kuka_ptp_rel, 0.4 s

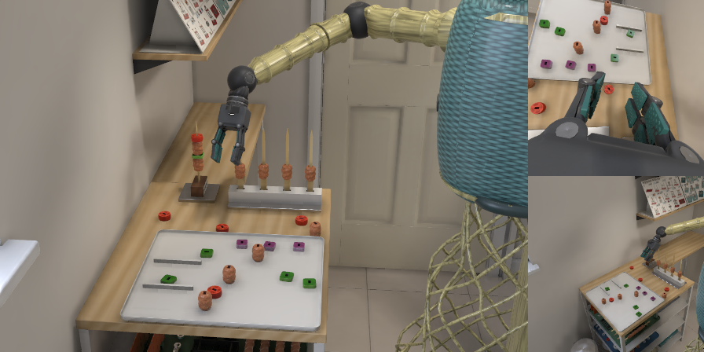R joints 84 43 81 99 107 46 -41, 771 -44 216, 5 61 -79, 100 -9 0, 47. Torso joints 827. Base. Camera 213 1756 1049, 22 -88 -43, -97 -24 0

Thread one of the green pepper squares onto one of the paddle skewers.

PTP_REL {A1 -3.51, A2 -8.86, A3 -0.55, A4 -5.93, A5 0.03, A6 -1.54, A7 -3.69}
